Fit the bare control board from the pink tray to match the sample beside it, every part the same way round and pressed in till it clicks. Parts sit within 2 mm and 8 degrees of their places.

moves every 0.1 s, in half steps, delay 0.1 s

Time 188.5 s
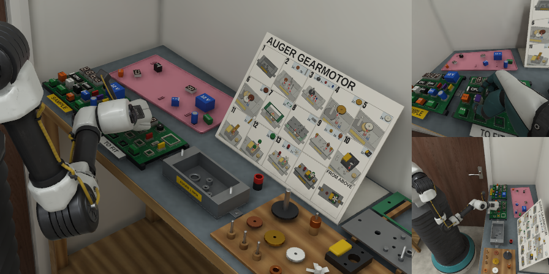C535 R465748612458571557580500560016t515525624i515568625m506543574r490540566l479539560e450719491

R498502501t500504500i500495500
Rt500503500i500495500
Rt500503500i500495500
Rt500503500i500495500
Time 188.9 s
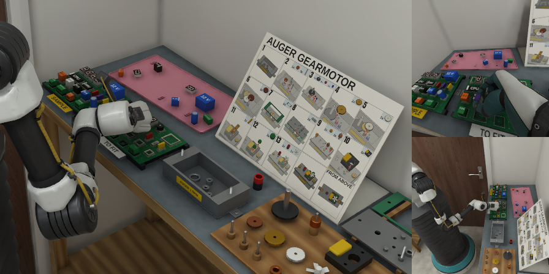C535 R465749612458571557580500560008t515529624i515562626m506543574r490540566l479539560e450719491

Rt500501501i500498500
Rt500502500i501496499m500500499r500500499l500500499
Rt500502499m500500497r500500498l500500498
Rt500505499i501495499r500500497
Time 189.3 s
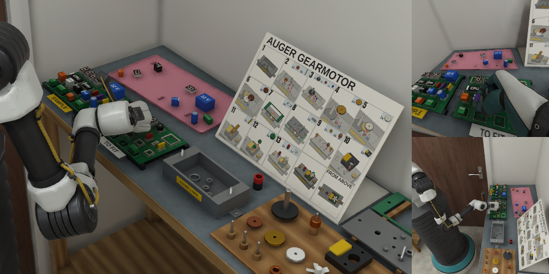C535 R465749612458571557580500560008t515529625i516560626m506543573r490540565l478539559e450719491

Rm500500497l501501498
R498496501r500501498
R498490501l500501499
R500480500499500498500
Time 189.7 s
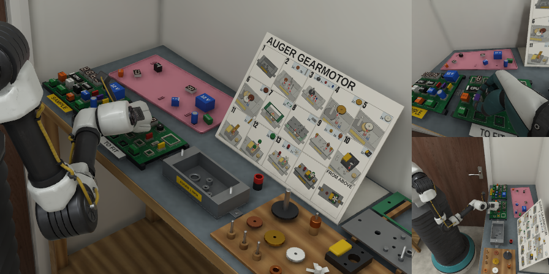C535 R465748612458571557580500560007t515530625i516560626m506543570r490541562l479540557e450719491

R503472496493500494500
R506470495483500488500
R514476493466498474500
R522486490452498463500
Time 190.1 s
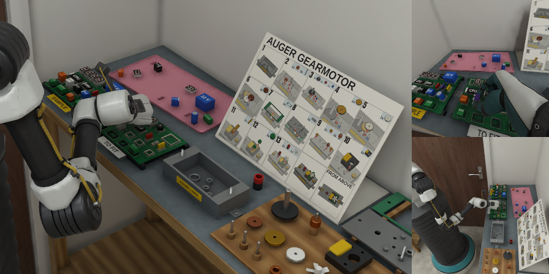C535 R468744611464580548580500560007t515530625i516560626m506543570r490541562l478540556e452719494

R527490487440498453500
R529494486434498450500
R529494486430498447500
R528498484430498447500
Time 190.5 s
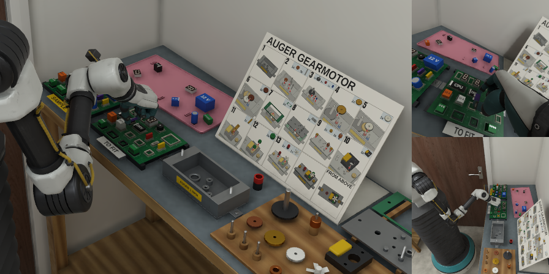C535 R475744607495600508579499561007t515530625i516560626m506543570r490541562l478540556e443719512

R529500482432498446500
R529500482432498446500
R527502483437500450500
R526506485443500454500
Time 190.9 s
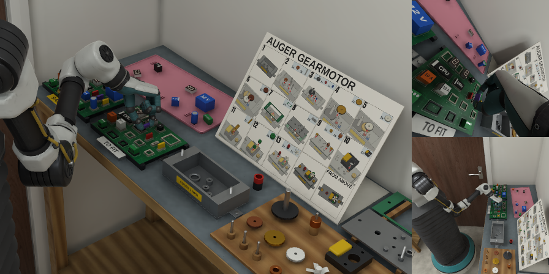C535 R483744602530588463578499562007t515530625i516560626m506543570r490541562l478540556e433716527

R519516489459498464500
R512526492474498477500t502505499i500496499m500500499
R504526494488498488500
R500520496
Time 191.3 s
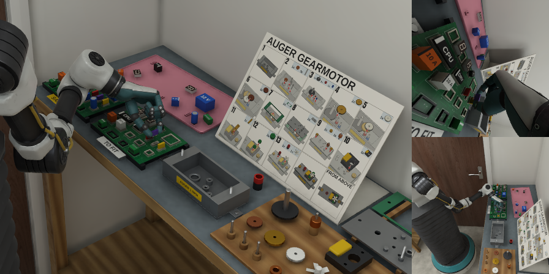C535 R487748599545571446577498563007t516530625i516560626m506544570r490541562l478540556e431714532

R498510496500500500500
hold
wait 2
R497498499
Rt499504499
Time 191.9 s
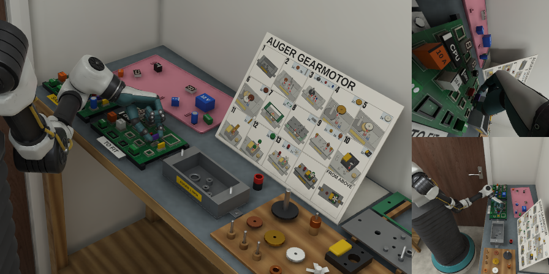C535 R487750599545571446578499563007t516530625i515560626m506544570r490541562l478540556e431714532

hold
hold
R499498498496498502500
R499500498493496503500
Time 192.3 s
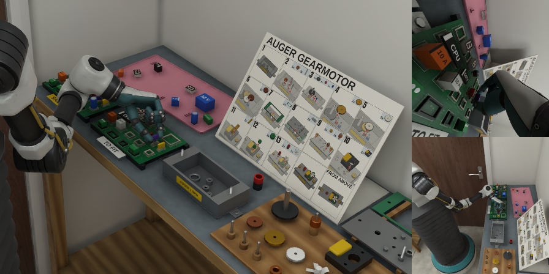C535 R487750599545571446577499563007t515530625i515560626m506544570r490541562l478540556e431714532

R499504498
R497506499
R497506499
R496504497
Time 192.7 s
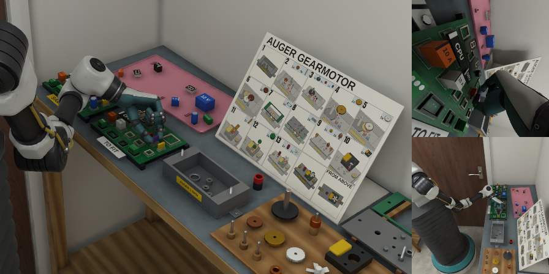C535 R487751599545570444576502565007t515530625i515560626m506544570r490541562l478540556e431714532

hold
R499498498497500499500
hold
R499496498500500500500
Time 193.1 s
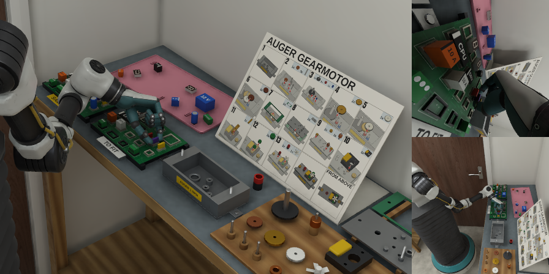C535 R487752599545569444576502564007t515530625i515560626m506544570r490541562l478540556e431714533

hold
hold
R496496497t500502499i500498499
Rt499500500i500499500
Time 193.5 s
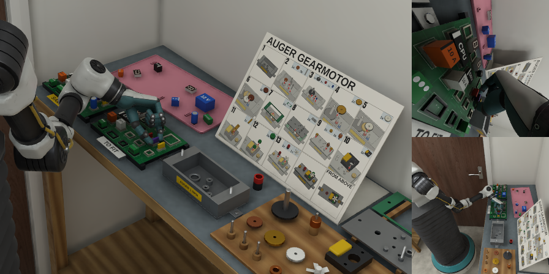C535 R487752599545569444576502565007t515530625i515560626m506544570r490541562l478540556e431714532

Rt500498500i500502500
R496494497t500496500i499504500
R496486497t500494500i499508499m500500501r500500501l500500501
R496478497t500497500m500500502r500500502
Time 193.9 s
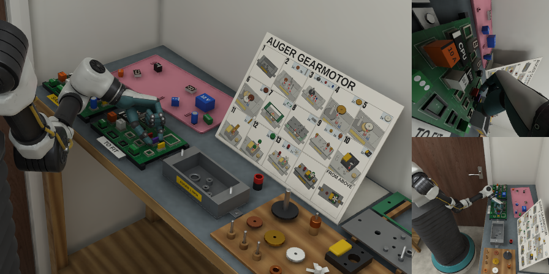C535 R487752599545569444576502565012t515527625i515563626m507544570r490541562l478540556e431714532

R496468497506500504500t500501500i500503500l500500502
R497464495514500511500m500500502r500500502
R498470487528502522500m500500502
R499480483539502530500m500500502r500499501l501499501
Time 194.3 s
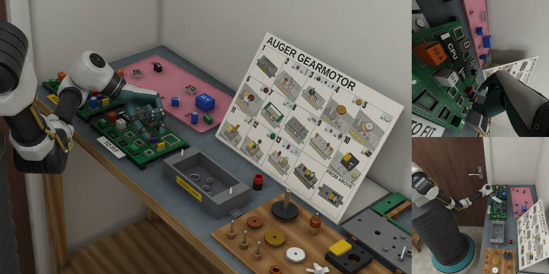C535 R486746599541575449576502565015t515526625i515568626m507543572r490541565l478540558e433716529

R497488479548502537500r500499501
R497490479553500541500m500500501
R495494480552500539500
R496494482547500538500
